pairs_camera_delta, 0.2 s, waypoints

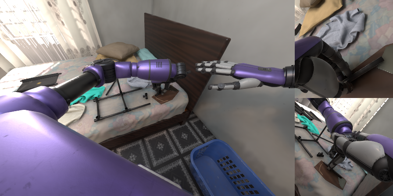R 412 -35 583, -31 45 83, -71 -69 11, 85, tips 120 154 151, 60 256 163, 10 275 171, -40 259 164, -86 217 143. L 129 -59 946, -2 71 71, 64 55 -53, 15, tips 26 -62 218, 42 -102 219, 11 -103 219, -18 -75 98, -39 -73 90. Camera 671, -1 -69 -72

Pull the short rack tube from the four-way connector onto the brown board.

R: position x=+0 y=+0 z=+0 grip=+1 thumb thumb_x=+0 thumb_y=+0 thumb_z=+0 index index_x=+0 index_y=+0 index_z=-1 middle middle_x=+0 middle_y=+0 middle_z=+0 ring ring_x=+0 ring_y=+0 ring_z=+0 little little_x=+0 little_y=-1 little_z=+1 | L: position x=-1 y=+2 z=+1 rotation rx=-0.1 ry=-0.1 rz=+0.0 grip=+18 thumb thumb_x=+1 thumb_y=+10 thumb_z=+0 index index_x=+0 index_y=-11 index_z=+0 middle middle_x=+0 middle_y=-8 middle_z=+0 ring ring_x=+1 ring_y=+2 ring_z=+5 little little_x=+1 little_y=+3 little_z=+4
